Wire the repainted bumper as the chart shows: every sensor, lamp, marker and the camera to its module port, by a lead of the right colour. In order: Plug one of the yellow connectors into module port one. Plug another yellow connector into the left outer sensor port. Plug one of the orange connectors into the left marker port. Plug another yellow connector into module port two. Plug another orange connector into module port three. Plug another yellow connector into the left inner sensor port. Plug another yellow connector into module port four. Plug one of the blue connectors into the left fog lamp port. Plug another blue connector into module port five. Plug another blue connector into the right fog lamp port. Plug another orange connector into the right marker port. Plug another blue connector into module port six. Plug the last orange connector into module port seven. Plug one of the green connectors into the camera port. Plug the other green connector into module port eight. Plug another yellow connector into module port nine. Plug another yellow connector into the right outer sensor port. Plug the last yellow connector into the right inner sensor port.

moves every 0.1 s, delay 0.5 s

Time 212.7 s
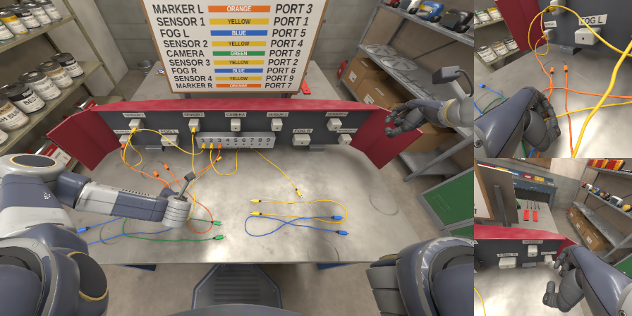C552 R611584340467593518549500587016t517525606i517568607m507544574r490540566l479539559e629554231 L444657319515593534592500460000t519462606i519450607m507456569r490460561l479460555e395574289 E500552

L527485472500489500500t502481488i504517487e547513529
L527486472500489500500t502480486i504518485r500498499e558498534
L527486475500488500500e569483533
L530485479500487501500e567481526
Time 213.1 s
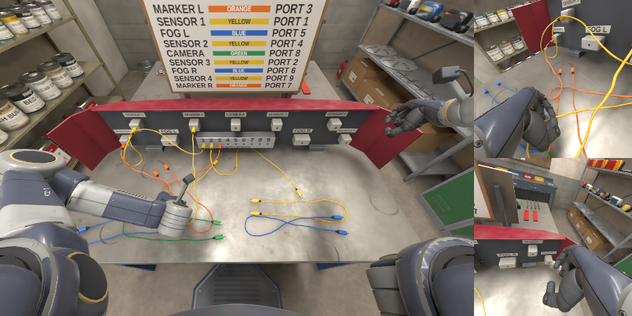C552 R611584340467593519549500587016t517525606i517568607m507544574r490540566l479539559e629554231 L448648310513593535594500465000t518462606i519450608m507456564r490459557l478459552e398573293 E500552

L534485484499486500500e560483515
L536486488499485500500r499500500e552483509
L537486490500485500500e546485505
L538486491500485499500e543482501
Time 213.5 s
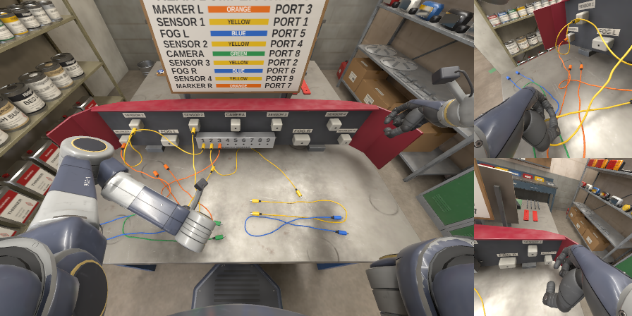C552 R611584340467593519549500587016t517525606i517568607m507544574r490540566l479539559e629554231 L459641298508593536598500480000t518461606i519450607m507455562r490458556l478458551e419576306 E500552

L538486491499485499500e540479498
L537486491499485500500e539475496
L531488492500487500500e533473494
L523491494500491499500e523478494
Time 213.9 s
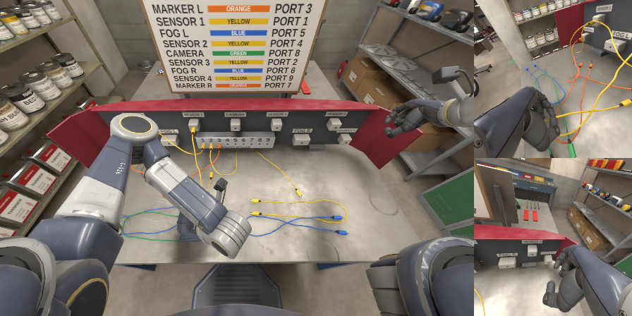C552 R611584340467593518549500587016t517525606i517568607m507544574r490540566l479539559e628554231 L472634291499593537600501501000t518461606i520450607m507455562r490457556l478458551e445568314 E500552

L512495496500495499500t502482488i504517487e514485495
L504498498t501486491i503514490r500499499l500500499
Lt500490495i502510494m500500499
hold
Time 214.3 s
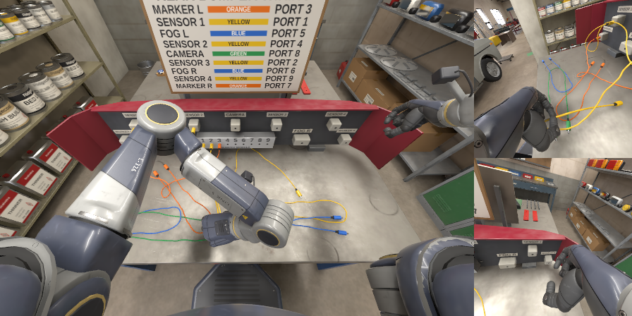C552 R610584340467593518549500587016t517525606i517568607m507544574r490540566l479539559e628554231 L489628287490593536597501523000t518461606i520450607m507455562r490457556l478458551e463560314 E500552

hold
Lm500500501l501500501
Lt501490494i502510493r500500501
hold
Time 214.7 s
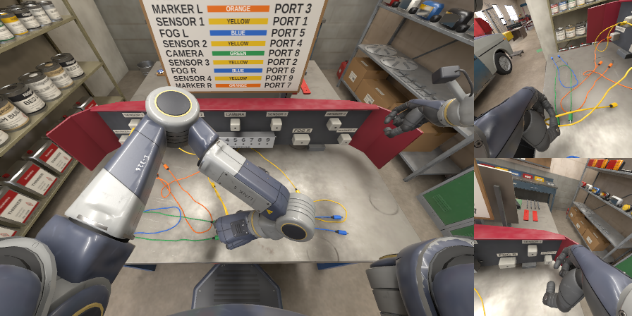C552 R610584340467593519549500587016t517525606i517568607m507544574r490540566l479539559e628554231 L495625286488593535595501532000t518461606i519450608m507455562r490457556l478458551e470553312 E500552

hold
hold
hold
hold
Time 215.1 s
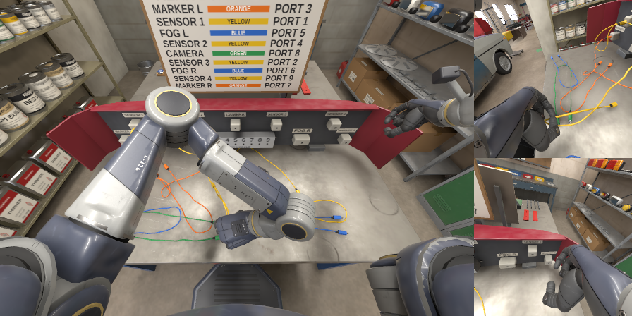C552 R610584340467593519549500587016t517525606i517568607m507544574r490540566l479539559e628554231 L496626286488593535595500532000t518461607i519450608m507455562r490456555l478458550e470553312 E500552

hold
hold
L493501497500501500500e500492499
L486504493500503500500e501485498
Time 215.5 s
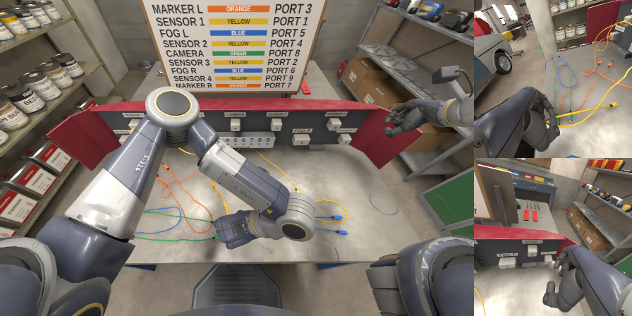C552 R610584340467592519549500587016t517525606i517568607m507544574r490540566l479539559e628554231 L496626286488593535595500532000t518461607i520450608m507455563r490456556l478458551e470553312 E500552

L477507489501505500500e502480497
L469509486501507500500e500485498
L466511484500507500500t501489493i502511492e496496501
L466512485500507500500t502487492i503513491
L467513488500507500500i502512491
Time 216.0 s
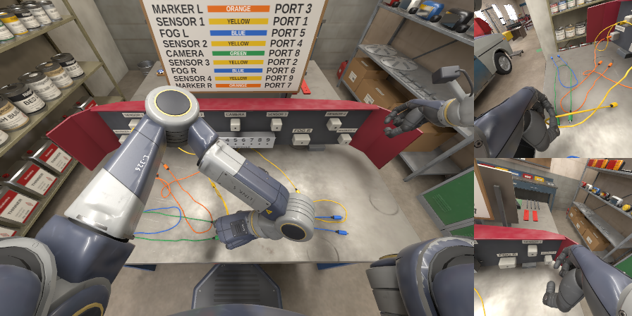C552 R610584340467593518549500587016t517525606i517568607m507544574r490540566l479539559e628554231 L494626285488593535595500531000t518461607i520450608m507455563r490456556l478458551e470551312 E500552

L469515490500506500500
L472517493500504500500t502485491i503514489e491518505
L474518495500504500500t502483489i503516487e490521505
L474519497500504500500t502484490i503515488
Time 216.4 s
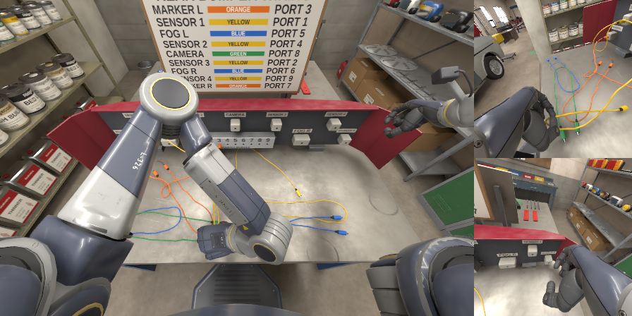C552 R610584340467592519549500587016t517525606i517568607m507544574r490540566l479539559e628554231 L483630280492593537597500522000t518461606i520450608m507455563r490456556l478458551e470546311 E500552

L474519497500504500500t502483489
L474519496500504500500t503481488i504517486
L475518496499504500500t503480486i505519484
L475518497499504500500e493517500
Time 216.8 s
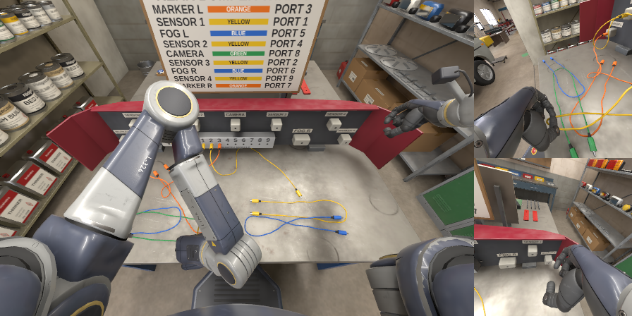C552 R610584340467592519549500587016t517525606i517568607m507544574r490540566l479539559e628554231 L470637276495593538599500513000t518461606i520450608m507455563r490456556l478458551e468551312 E500552

L476517498500504500500e465535503
L480514497500503500500e437549501
L486509497e431547493
L493504498e457529491
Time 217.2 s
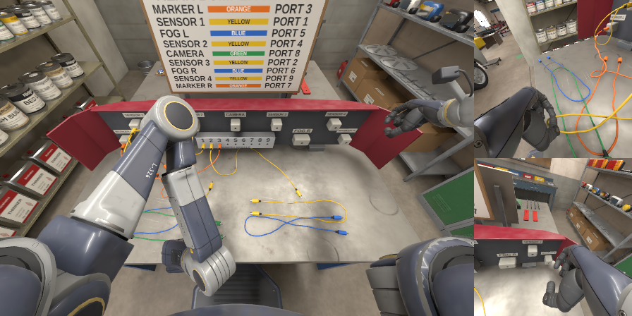C552 R610584340467593519549500587016t517525606i517568607m507544574r490540566l479539559e628554231 L459645275498592538600500507000t518460606i519450608m507455563r490456556l478458551e466559313 E500552

Le485511495
Lt503481487i505518485
Lt502485490i503514489m500500499r500500499l500500499
Lt501490494i502510493
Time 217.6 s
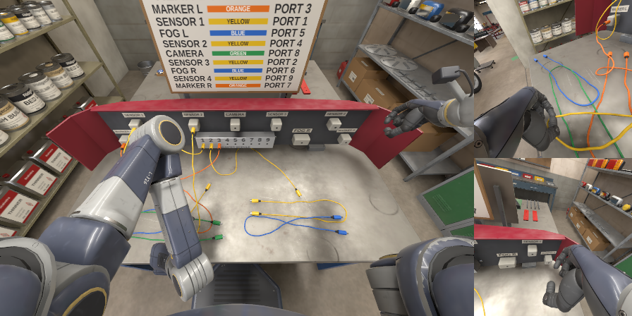C552 R610584340467592519549500587016t517525606i517568607m507544574r490540566l479539559e628554231 L449653274500593537600500501000t518460606i519451608m507455563r490456556l478458551e451573314 E500552

hold
hold
Lt501492495i502508494m500500501r500500501l500500501
Lt500499498i500499497m499501505r500502503l500500503
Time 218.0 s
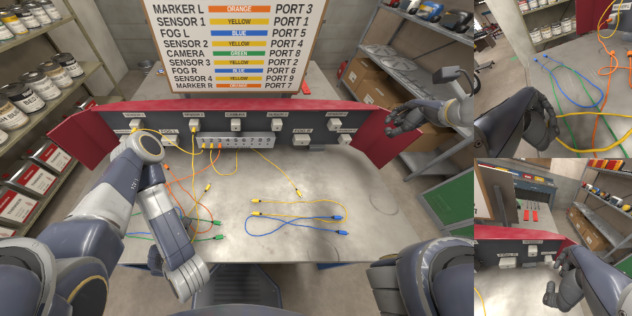C552 R611584340467593519549500587016t517525606i517568607m507544574r490540566l479539559e629554231 L448654274500593537600500501000t518460606i519451608m507455563r490456556l478458551e441580312 E500552

Lt500509500i499487500m499502508r500501505l501503507
Lt500512500i498482500m500501510r500502509l501502505
Lt500513501i498484501m500500507
Lt500507500i499493500m500500504l500500502
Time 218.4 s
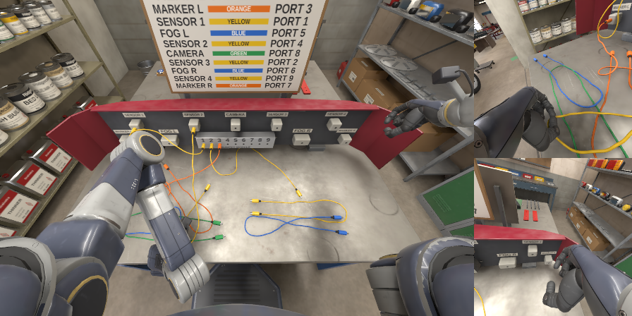C552 R611584340467593519549500587016t517525606i517568607m507544574r490540566l479539559e629554231 L448654274500593537600500501000t518461606i520450608m507455562r490457555l478458550e441580311 E500552

Lt500502500
Lm500500501r500500501
L499497499l501500501
L499491499l501500501
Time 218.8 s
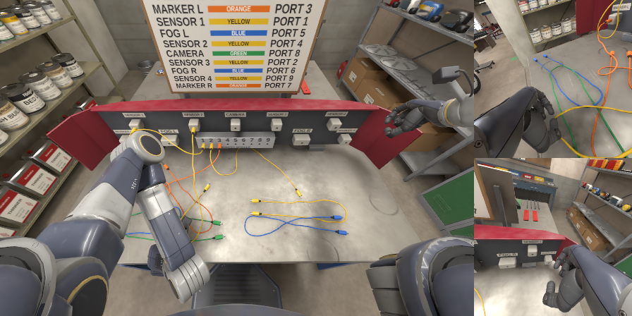C552 R611584340467592519549500587016t517525606i517568607m507544574r490540566l479539559e628554231 L448654274500593537600500501005t518468606i518439607m506457570r490459561l478460556e441580312 E500552

L499482499e510482505
L499473500l500500501e512473507
L499466500e511467506
L499464499e510466504
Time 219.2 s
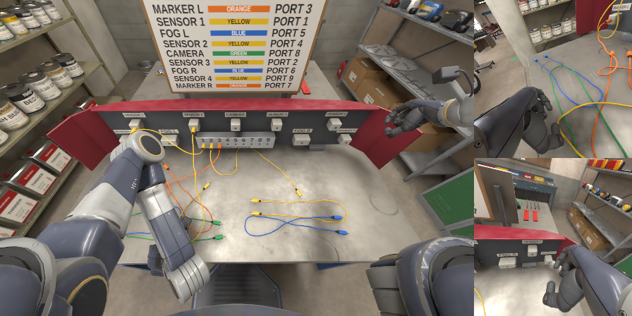C552 R611584340467593519549500587016t517525606i517568607m507544574r490540566l479539559e629554231 L448654274500593537600500501015t518474606i517431608m506457574r490459565l478460558e441580312 E500552

L499468499e511464503
L499477499e509471502
L499486499
hold
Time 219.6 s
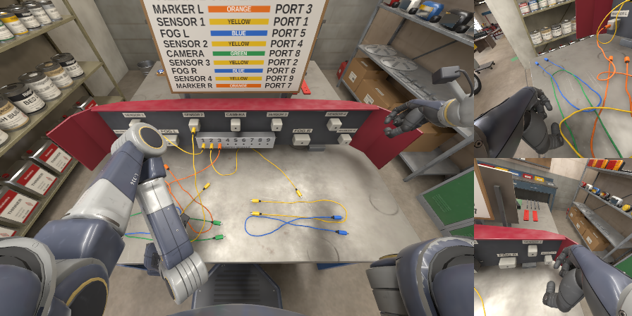C552 R611584340467593519549500587016t517525606i517568607m507544574r490540566l479539559e629554231 L448646274500593537600500501015t518474606i517431607m506456574r490459566l479460559e443573313 E500552

hold
L499500499
hold
hold
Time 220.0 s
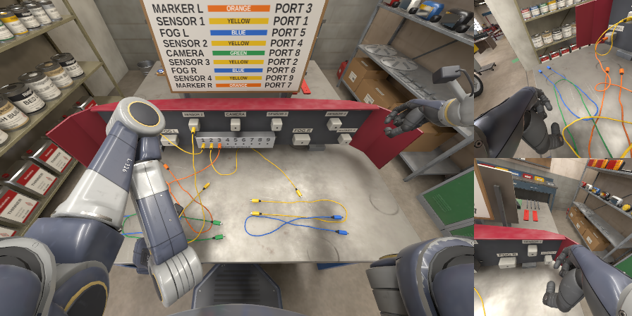C552 R611584340467592519549500587016t517525606i517568607m507544574r490540566l479539559e628554231 L448633274500593537600500501015t518474606i517431607m506456574r490459566l478460559e447559315 E500552

hold
L499501499498500500500
L500502499496499499500e484499498
L501502499495499499500e476502499
L501502499494499498500e471502497
L501502499492499498500e467500495
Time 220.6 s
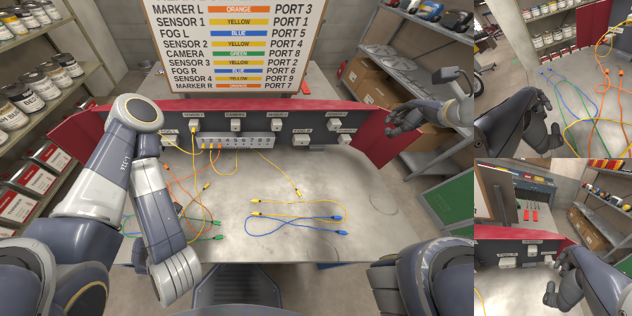C552 R611584340467593519549500587016t517525606i517568607m507544574r490540566l479539559e628554231 L448631274500593537600500501015t518474606i517431607m506456574r490459566l478460559e447558315 E500552

L501502500491499497500e464497492
L501502502491499496500e460497489
L501501504491499495500e457499484
L501500506491499494500e453500480
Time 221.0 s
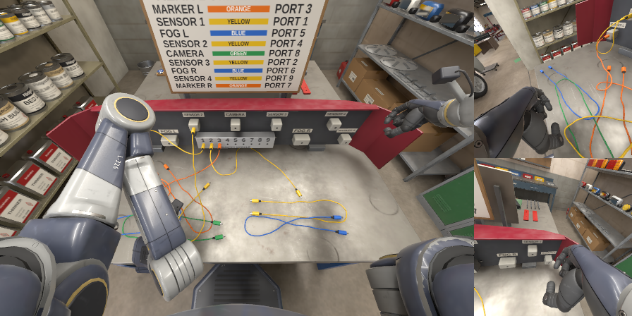C552 R611584340467592519549500587016t517525606i517568607m507544574r490540566l479539559e628554231 L448632274500595533600499502015t518474606i517431607m506456574r490459566l478460559e442558315 E500552

L499499508492499493500e452499475
L497498509493500493500e454500472
Re500499501 L495496511493501493500e455501467
L493494512494501492500e456501461
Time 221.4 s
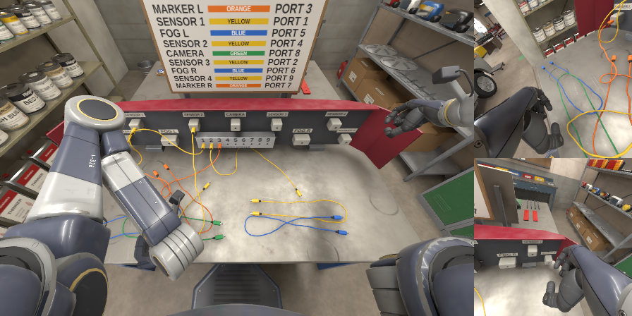C552 R611584340467592519549500587016t517525606i517568607m507544574r490540566l479539559e628554231 L449633274504598520600495504015t518474606i517431607m506456574r490459566l478460559e426557312 E500552

L490493513496501492500e460500458
L487493514498502493500e464500457
L485492513498502493500e469499455
L483491511499502494500e473498455
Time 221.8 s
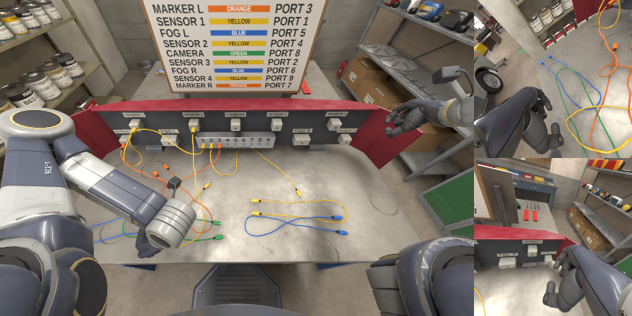C552 R611584340467592519549500587016t517525606i517568607m507544574r490540566l479539559e629554231 L450633277513599507599486507015t518474606i517431607m506456574r490459566l478460559e406558301 E500552

L481490510500502495500e479500456
L480490508501502496500e483501457
L480491506501502497500e486500460
L481492505501502498500e490502465
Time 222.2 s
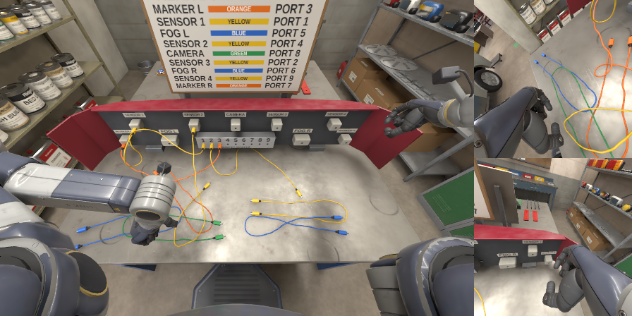C552 R611584340467592519549500587016t517525606i517568607m507544574r490540566l479539559e629554231 L446630283524597500597476506015t518474606i517431607m506456574r490459566l478460559e388557284 E500552

L483492503502501498500e493502468
Re500502502 L485493501502501499500e495500473
L488494501e496499481
L491496500500501500500e498500487
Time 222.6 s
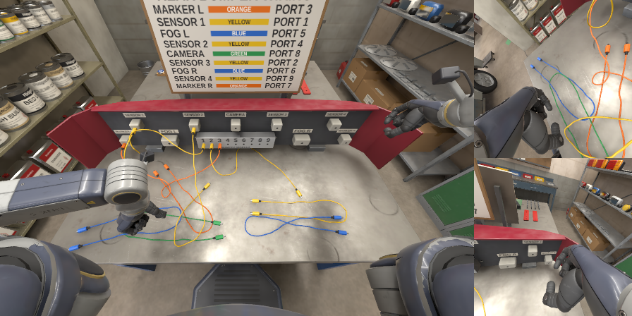C552 R611584340467592519549500587016t517525606i517568607m507544574r490540566l479539559e629554231 L439626288532595498595468504015t518474606i517431607m506456574r490459566l478460559e378557264 E500552

L494497500
hold
hold
hold
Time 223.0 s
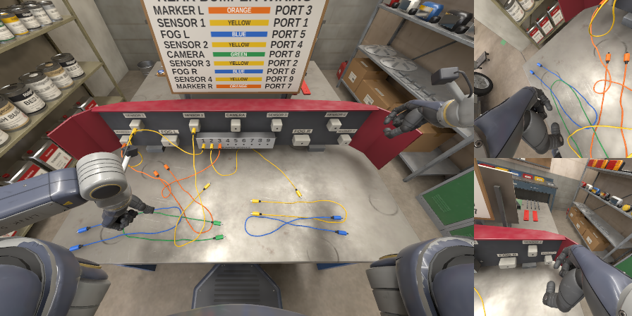C552 R611584340467593519549500587016t517525606i517568607m507544574r490540566l479539559e629555232 L431623290535594499594465501015t518474606i517431607m506456574r490459566l478460559e375558250 E500552

hold
hold
L501500498
hold
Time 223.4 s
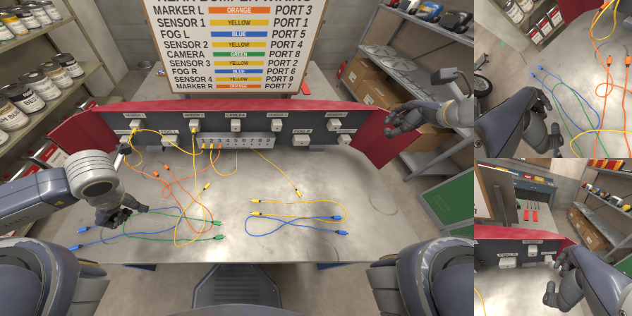C552 R611584340467593518549500587016t517525606i517568607m507544574r490540566l479539559e629555232 L429622290535594499594465500015t518474606i517431607m506456574r490459566l478460559e374558246 E500552

L500500499
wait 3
L500499502501501499500
L500497508502503498500
L500495514503506497500e500506499
L499493520504509497500e500510499
